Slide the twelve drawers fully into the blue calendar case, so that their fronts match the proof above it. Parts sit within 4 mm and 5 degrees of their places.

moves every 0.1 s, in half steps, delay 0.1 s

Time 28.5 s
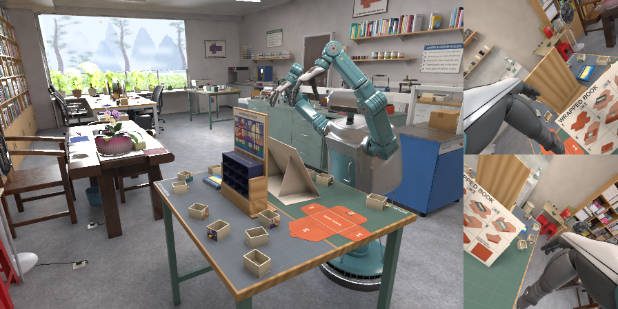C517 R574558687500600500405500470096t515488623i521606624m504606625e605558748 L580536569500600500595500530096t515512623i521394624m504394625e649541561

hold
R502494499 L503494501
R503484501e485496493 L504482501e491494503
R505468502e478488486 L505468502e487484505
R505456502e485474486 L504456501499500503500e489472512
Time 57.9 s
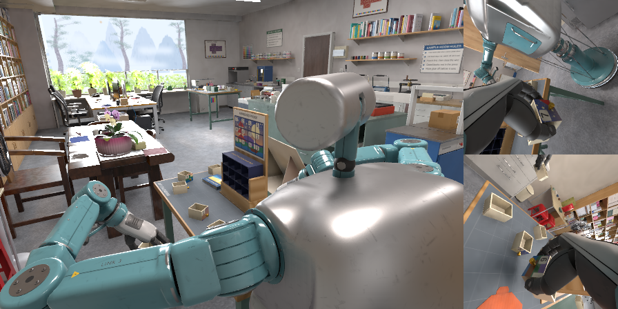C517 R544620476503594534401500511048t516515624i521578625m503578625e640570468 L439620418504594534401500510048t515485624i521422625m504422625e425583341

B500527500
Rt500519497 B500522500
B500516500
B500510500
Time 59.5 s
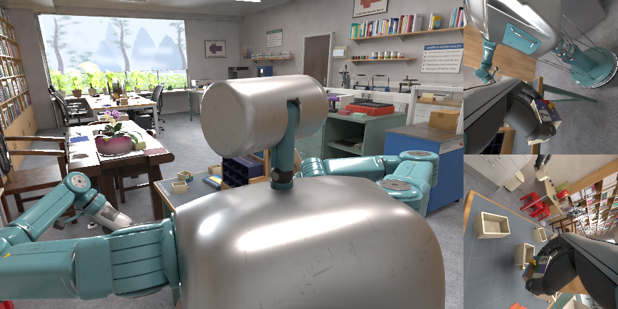C517 R537620464511594532406500533048t515515624i521578625m503578625e627570437 L422620432511594532405500533048t515485624i521422625m504422625e391583356

B510547434
B511550431
B511552427
B512554424
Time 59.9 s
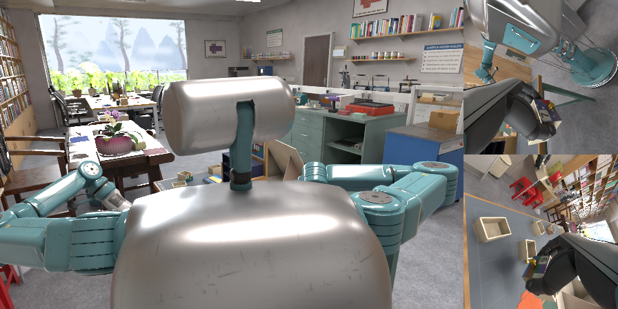C517 R540620458517594530414499552048t514515624i521578625m503578625e623570414 L420620451518594529414500551048t515485624i521422625m504422625e375583382

B512556422
B513557420
B513558418
B513558417
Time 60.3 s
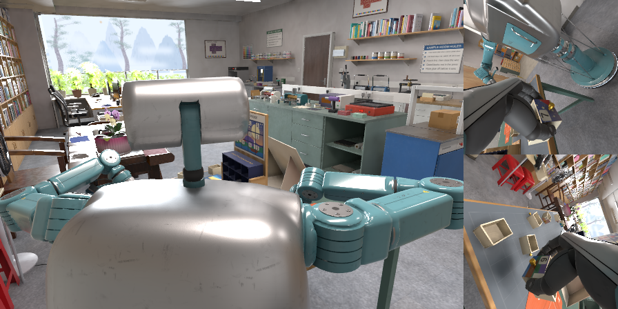C517 R542620451524594524430500571048t514515624i521578625m503578625e611570388 L424620473524594524429500571048t515485624i521422625m504422625e363583417

B513559417
B514559418
B514558419
B513557420
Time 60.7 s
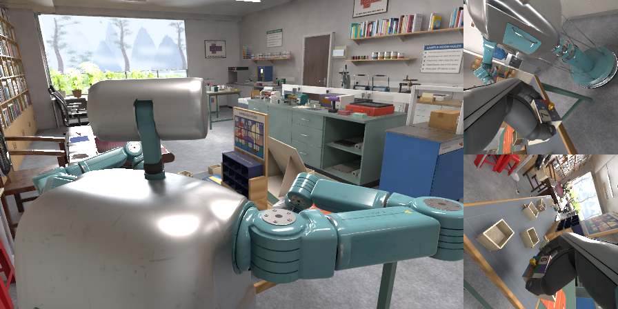C517 R541620443529594518450500587048t514515624i521578625m503578625e593570364 L433620494530594517450500586048t515485624i521422625m504422625e360583456

B512556421
B512554423
B511552427
B511549431
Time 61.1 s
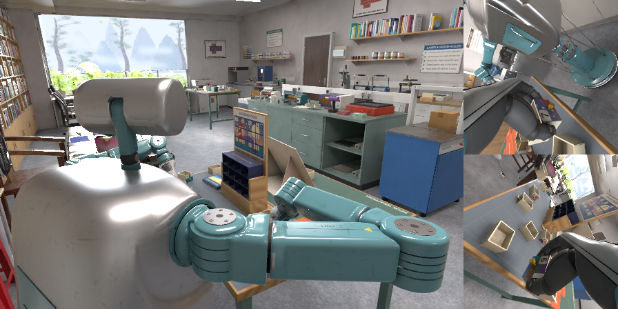C517 R540620436533594510472500596048t514515624i521578625m503578625e570570347 L447620512533594509472500596048t515485624i521422625m504422625e367583492

B510547434
B509544438
B508540443
Rt502520497m501493498 B507537449
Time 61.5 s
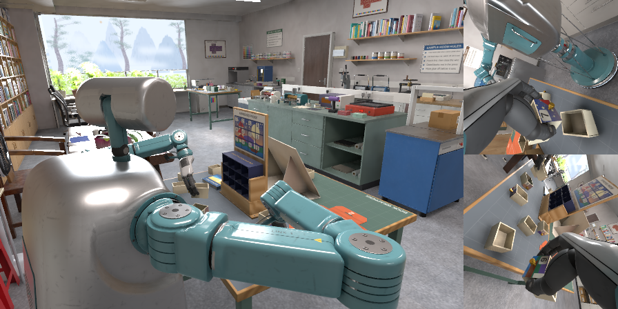C517 R537620431534594503492500600048t514515624i521578625m503578625e548570337 L461620523534594503492500600048t515485624i521422625m504422625e379583521

B506533454
B505529459
B505525465
B504520472
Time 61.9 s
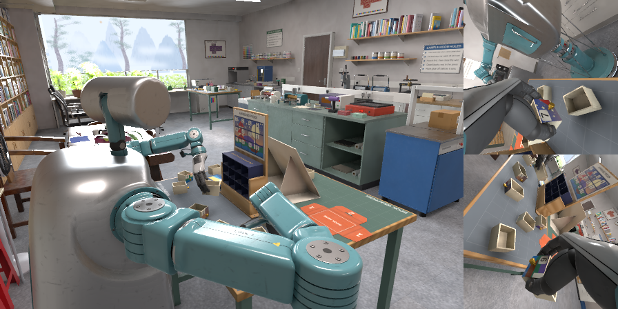C517 R534620427534594498506500600048t515515624i521578625m504578625e532570333 L472620529534594498505500600048t515485624i521422625m504422625e391583540

B503515478
B501511485
B500506492
hold
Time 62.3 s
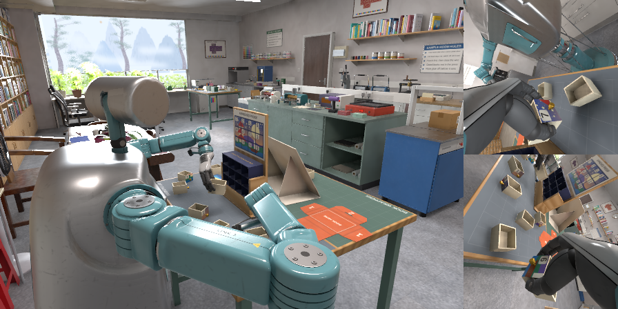C517 R533621426534594496512500599048t515515624i521578625m504578625e524570332 L477620532534594496511500599048t515485624i521422625m504422625e398583548

hold
L487486523501486491500
L471472552500472481500
L456460576501462472500
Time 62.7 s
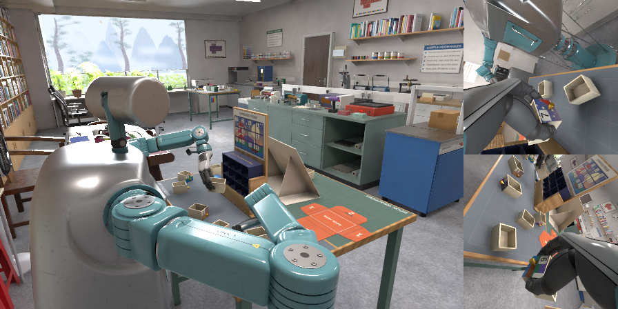C517 R533621426534594496512500599048t515515624i521578625m504578625e523570331 L475618535538592499505499600048t515485624i521422625m504422626e396582548

L454454588502456470500
L463454589505456471500
L476460584508460474500
L501474565507474483500
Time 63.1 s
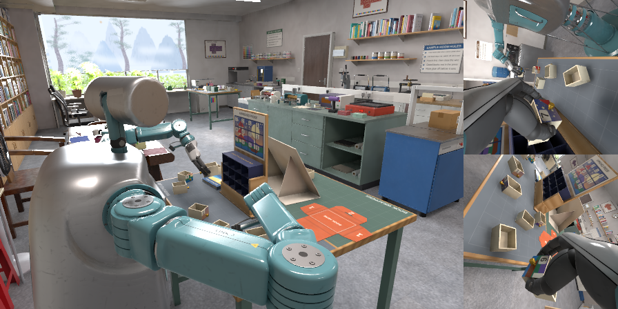C517 R533620426534594496512500599048t515515624i521578625m504578625e523570331 L468609554555582515474499597048t515485624i521422625m504422626e375570545

L522490541502488493500
L524498519
L511500507
L500498500502500499500
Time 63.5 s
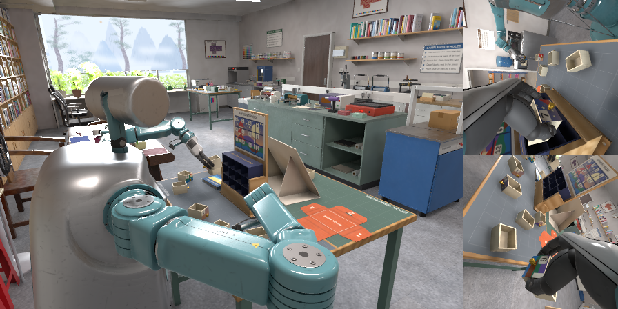C517 R533621426534594496512500599048t515515624i521578625m504578625e523570331 L471606562557579522465500594048t515485624i521422625m504422626e374570545

hold
hold
hold
L513502506
L523502511
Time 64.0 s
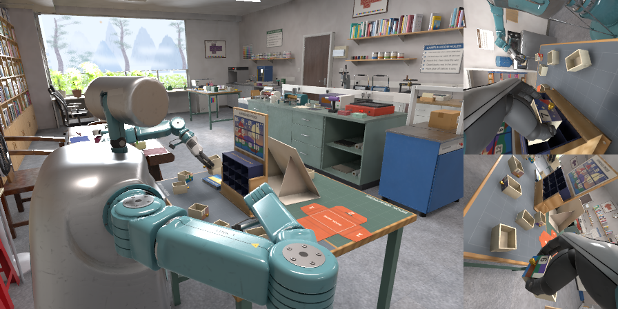C517 R533620426534594496512500599048t515515624i521578625m504578625e523570332 L471606562557579522465499594048t515485624i521422625m504422626e374570545

L525500511
L515498507
L511500507
L510500505
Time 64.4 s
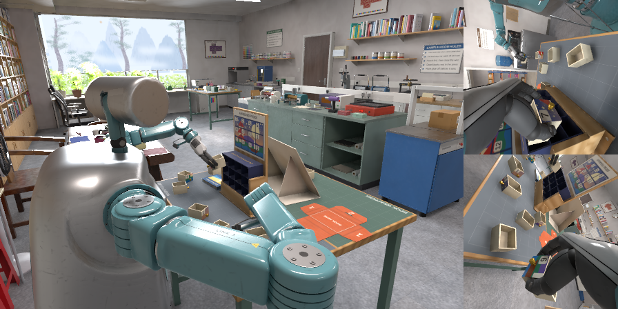C517 R533621426534594496512500599048t515515624i521578625m504578625e523570332 L475606564557579522466499594048t515485624i521422625m504422626e379573547

L508504504498500501500
L503508503497500503500
L500506506498498507500
L499498511497496510500
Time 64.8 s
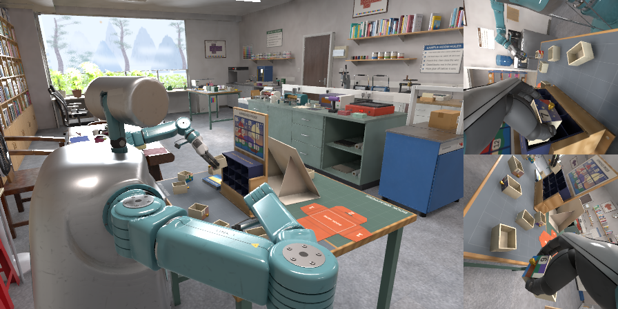C517 R533620426534594496512500599048t515515624i521578625m504578625e523570332 L476607565557580521466500594048t515485624i521422625m504422625e382575547

L506492506494490513500
L515490499493484517500
L516490499494484515500t503481497i501512499
L517490501496488512500
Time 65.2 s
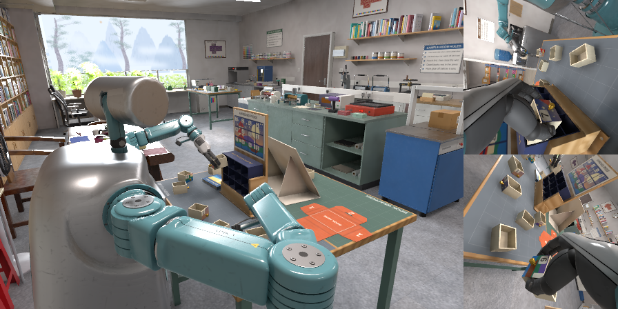C517 R533620426534594496512500599048t515515624i521578625m504578625e523570331 L477606566548585522459500591048t514485624i521422625m504421625e386576548

L520492504496492508500
L525494504498492505500e529498505
L526496508
L526496508
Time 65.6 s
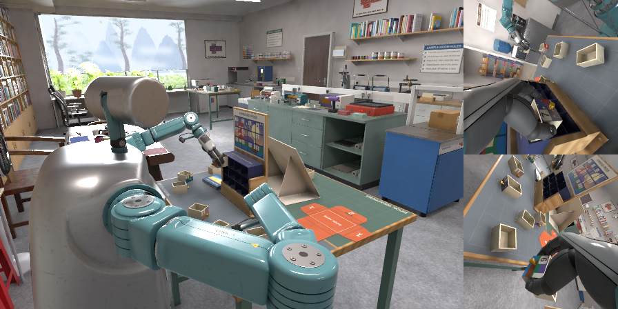C517 R533621426534594496512500599048t515515624i521578625m504578625e523570332 L481605566540589522453499588048t516485624i522422626m504422626e392577549

L517498507500498500500
hold
hold
hold
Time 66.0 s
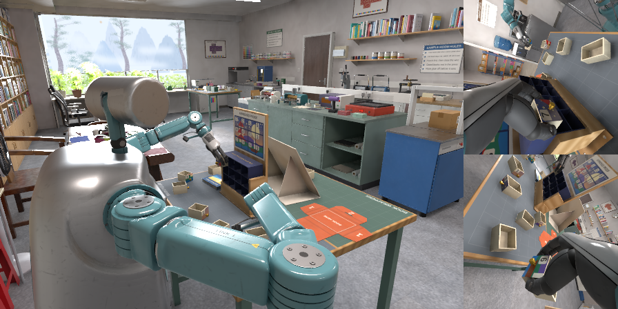C517 R533620426534594496512500599048t515515624i521578625m504578625e523570332 L485604568539589523451499587048t516485624i522422626m504422626e397577549

Lt500490499i499506499m500504499
Lt501500500i500501500m500501500
Lt500501500i500499500m500499500
Lt500501500i500498500m500498500
Lt500501500i500498500m500497500
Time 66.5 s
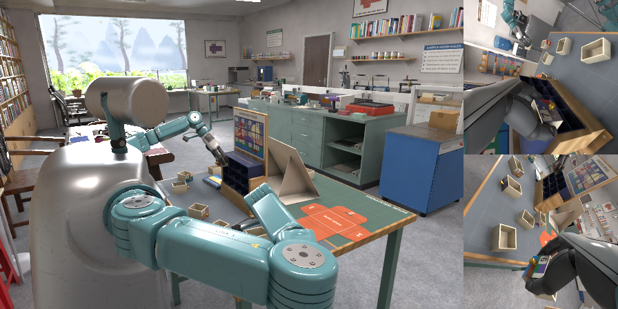C517 R533620426534594496512500599048t515515624i521578625m504578625e523570331 L485604568539589523451499587051t516488625i522421626m504421626e397577549

Lt500502500i500497500m500497500
Lt499508500i500492500m500492500
Lt499507500
hold
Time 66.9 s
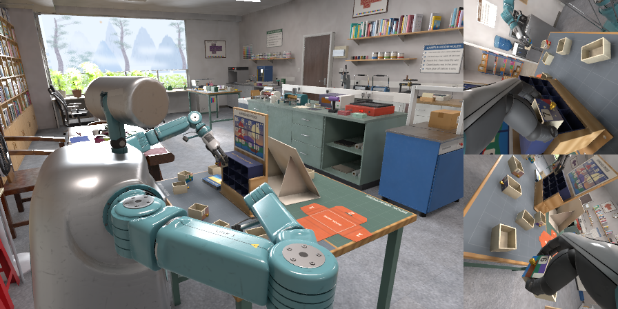C517 R533620426534594496512500599048t515515624i521578625m504578625e523570331 L485604568539589523451499587058t516490625i522417626m504417626e396577549

Lt500501500i499498500
L487500492498500501500
L466496480495502504500
L452492485496502506500
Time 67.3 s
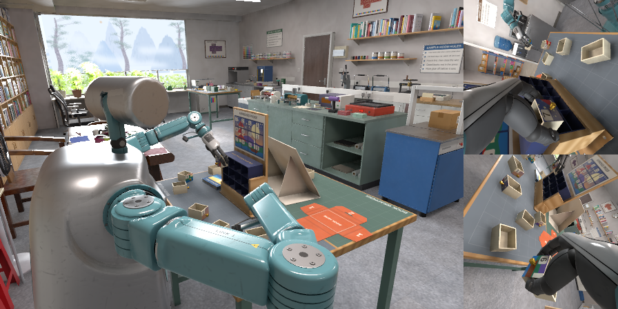C517 R533621426534594496512500599048t515515624i521578625m504578625e523570331 L484604567539589522451499587068t515495625i521412626m504412626e395577549

L453492504
L467494522
Rt503520497 L488496532
L510496535
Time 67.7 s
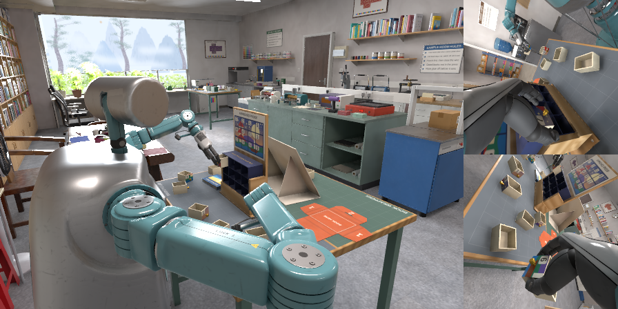C517 R533620426534594496512500599048t515515624i521578625m504578625e523570331 L475602567537591520452500588068t515495625i521411626m504412626e388575549

L531498529
L537500521
L530500515
L518500511
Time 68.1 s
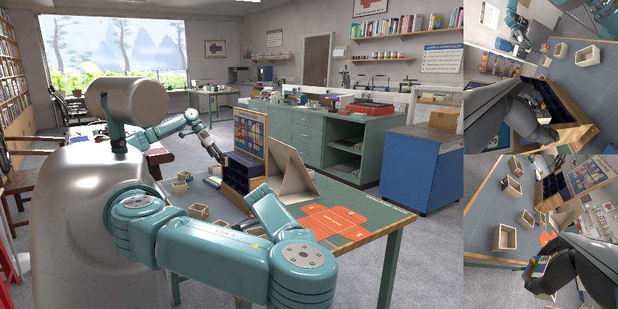C517 R533621426534594496512500599048t517515624i521578625m504578625e523570331 L480602573537591520452500588068t515495625i521412626m504412626e397576549

L513500506
Rt500520497 L508500506
hold
hold
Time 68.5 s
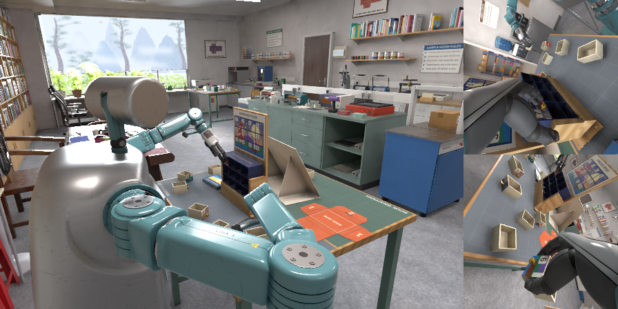C517 R533620426534594496512500599048t517515624i521578625m504578625e523570332 L483602575537591520452500588068t515495625i521411626m505412626e402576549

hold
L474498486t500502500i500498500m499498500
L450496464500496500500m499497500
L458500434497486503500
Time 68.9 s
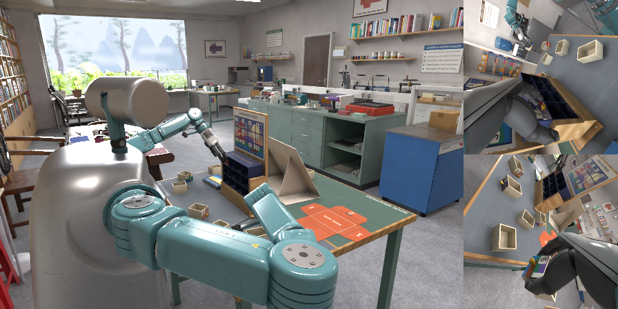C517 R533621426534594496512500599048t516515624i521578625m504578625e523570331 L481602574537591520452500588069t515495625i521411626m504411626e399576549

L485508406494476508500m500499500
L514514387492468509500e458482493
L535518380491464510500e487490498
L543518380488462508500e516506503
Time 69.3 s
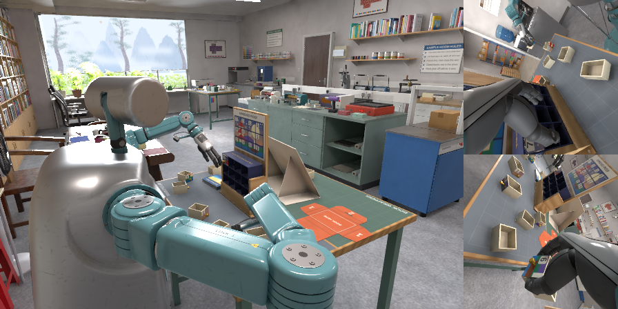C517 R533620426534594496512500599048t516515624i521578625m504578625e523570331 L477603556529593524439499579072t515496625i521410626m504409626e384573548

L546520381488460508500
L547520383488458508500
L548518382489456506500
L556520386491454503500
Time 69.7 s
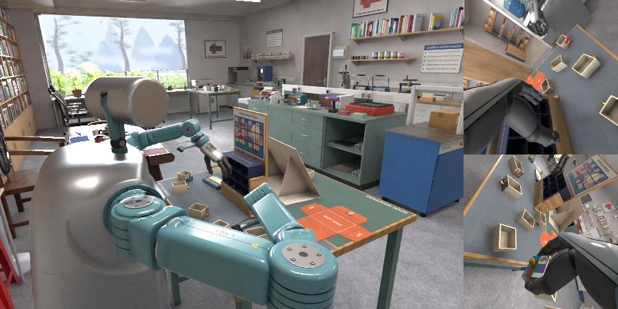C517 R533620426534594496512500599048t516515624i521578625m504578625e523570332 L485608531515596523418499558072t515496625i521410626m504409626e392576549

Rt500520497m500493499 L565522393492450501500
L577524404494446500500
L589526413497442499500
L601528430506438498500
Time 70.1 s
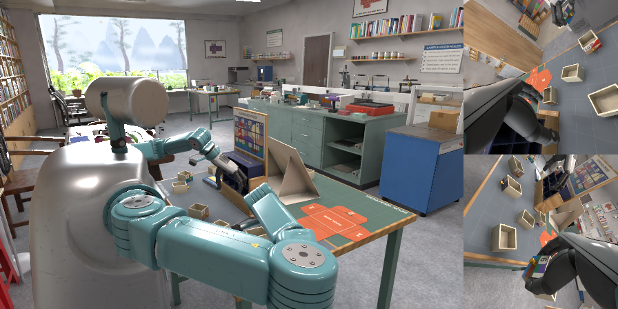C517 R533620426534594496512500599048t515515624i521578625m504578625e523570332 L498613508505597522403499525072t515496625i521410626m504409626e417585546

L610528450510436499500e652510414
L617528471515436501500
L618528487518438502500
L606528494516446505500
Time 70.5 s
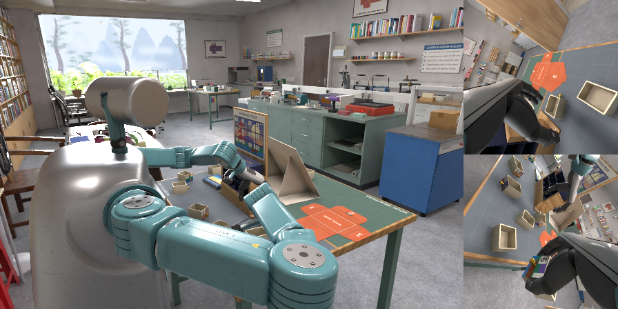C517 R533620426534594496512500599048t515515624i521578625m504578625e523570332 L521618496493596528402499480072t515496625i521410626m504409626e450588528

L590526499515454506500
L575530504512462504500
L547542514510474503500
L519548519505484502500
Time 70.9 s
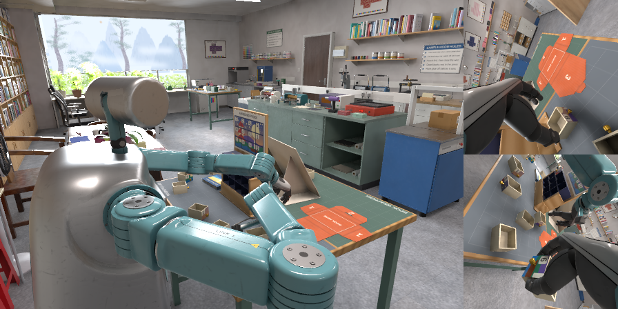C517 R533620426534594496512500599048t515515624i521578625m504578625e523570332 L540624494478592533415499447072t515496625i521410626m504409626e468585505

L504534518e501504491
L501514508e501492502
Le500488506
L501502502500500500500
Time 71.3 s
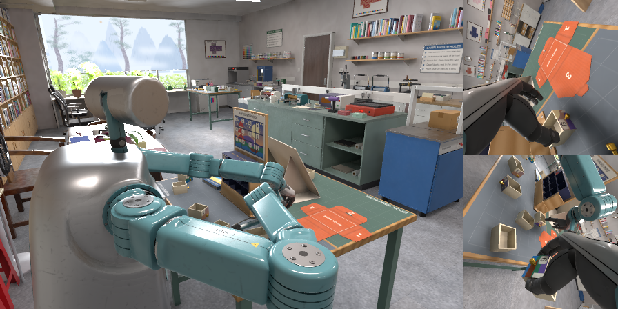C517 R533620426534594496512500599048t515515624i521578625m504578625e523569332 L542630497475591534419500441072t515496625i521410626m504409626e469585500

L501502502
hold
hold
L499502503i500499500
L492520507t500496500i500503500m500505500
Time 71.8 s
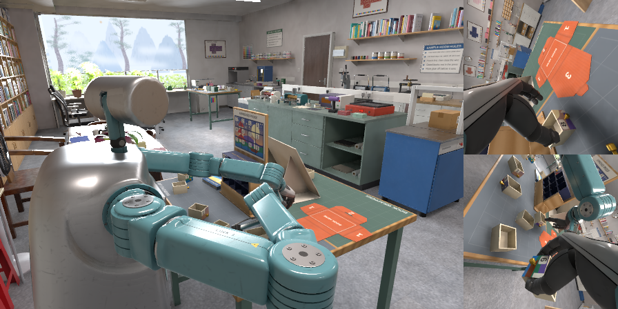C517 R533620426534594496512500599048t515515624i521578625m504578625e523569332 L542631497475591534419500441072t515496625i521410626m504409626e469585500

L486540513
L483552518
L484554520t500499500i500499500m500501500
L486552520t500493500i500504500m500502499
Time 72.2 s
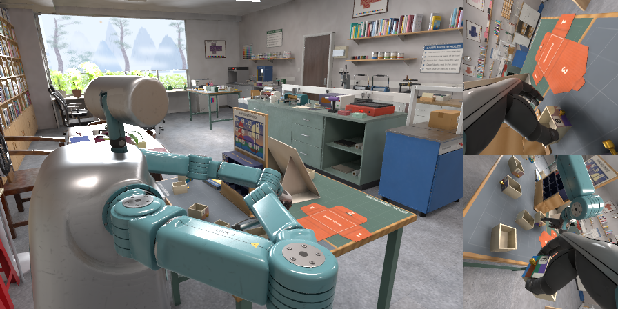C517 R533620426534594496512500599048t515515624i521578625m504578625e523569331 L540638500475591534419500441065t515493625i521412626m504414626e467589503

L487542517t499500500i500499500m500501500e488516515
L492524509t500494500i500504500m500503500
L497508503t500503500i500501500m500499500
Lt500502500i500501500
